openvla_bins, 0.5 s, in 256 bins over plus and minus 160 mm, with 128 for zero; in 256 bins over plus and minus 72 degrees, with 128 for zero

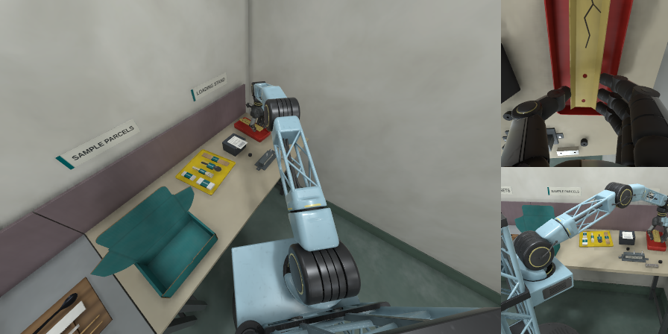R 53 -292 1211, 1 62 79, 67 -59 45, 45, tips 0 -36 176, 30 33 178, 0 33 178, -30 33 178. Camera 819, 0 -64 -77

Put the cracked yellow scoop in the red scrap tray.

132 137 129 127 129 127 51 128 128 128 128 128 128 128 128 128 128 128 128
